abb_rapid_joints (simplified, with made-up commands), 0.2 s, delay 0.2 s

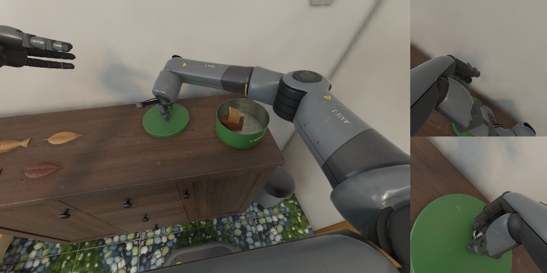R joints 80 28 -75 68 -122 58 -127, 645 70 36, -1 1 -100, 98 21 0, 18, tips 16 31 125, 25 65 125, 6 66 125, -13 40 67. L joints 26 47 16 129 68 -89 104, 554 236 352, 30 -88 -36, -81 -43 39, 96, tips 17 13 122, 29 -106 124, 6 -107 125, -18 -107 121. Torso joints 570. Camera 123 -12 519, 62 -10 -78, -16 -99 0
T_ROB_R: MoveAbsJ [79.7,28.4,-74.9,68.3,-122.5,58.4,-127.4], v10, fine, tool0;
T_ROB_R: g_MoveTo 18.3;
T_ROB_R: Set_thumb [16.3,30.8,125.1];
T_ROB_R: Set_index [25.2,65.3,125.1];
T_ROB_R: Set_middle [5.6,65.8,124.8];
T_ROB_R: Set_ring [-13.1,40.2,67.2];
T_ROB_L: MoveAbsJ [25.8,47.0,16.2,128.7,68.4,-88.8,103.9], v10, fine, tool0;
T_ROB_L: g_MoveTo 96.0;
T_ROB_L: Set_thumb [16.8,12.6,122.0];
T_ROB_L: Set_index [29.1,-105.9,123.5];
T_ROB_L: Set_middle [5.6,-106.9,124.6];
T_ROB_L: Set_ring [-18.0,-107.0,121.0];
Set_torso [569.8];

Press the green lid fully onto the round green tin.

T_ROB_R: MoveAbsJ [81.0,29.7,-74.6,70.0,-122.1,60.0,-126.6], v80, fine, tool0;
T_ROB_R: g_MoveTo 0.0;
T_ROB_R: Set_thumb [18.9,53.4,117.6];
T_ROB_R: Set_index [24.2,56.0,122.6];
T_ROB_R: Set_middle [5.6,57.5,122.0];
T_ROB_R: Set_ring [-13.1,40.2,64.7];
T_ROB_L: MoveAbsJ [25.8,47.0,16.3,128.9,68.5,-88.9,104.0], v20, fine, tool0;
